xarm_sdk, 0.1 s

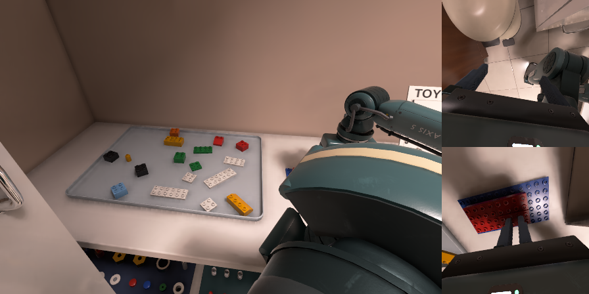R 108 -561 825, -1 0 -100, -85 -52 1, 13. L 133 283 528, 0 13 -99, 13 -98 -13, 110. Base. Head -50 36. Camera 86 -67 1206, 52 -62 -58, -77 -64 0
right.set_servo_cartesian([108.2, -560.6, 824.9, 179.7, 0.5, -58.4])
right.set_gripper_position(100)
left.set_servo_cartesian([133.2, 282.9, 528.2, -172.6, -0.7, 7.5])
left.set_gripper_position(850)
base.move(0.0, 0.0, 0.0)
head.move(-49.9, 35.7)

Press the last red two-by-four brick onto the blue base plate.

right.set_servo_cartesian([106.8, -560.5, 813.9, 179.7, 0.5, -58.4])
left.set_servo_cartesian([133.2, 282.8, 528.2, -172.5, -0.7, 7.5])
head.move(-49.9, 35.8)
